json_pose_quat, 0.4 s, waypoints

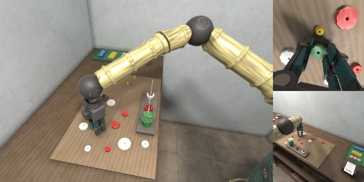R 834 55 37, 0 1 -100, -93 36 0, 31. Camera 519 374 607, 30 -71 -64, -90 -43 5
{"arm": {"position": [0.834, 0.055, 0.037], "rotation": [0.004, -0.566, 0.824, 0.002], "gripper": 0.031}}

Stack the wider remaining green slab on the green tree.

{"arm": {"position": [0.801, 0.034, 0.137], "rotation": [0.002, -0.432, 0.902, 0.000], "gripper": 0.023}}
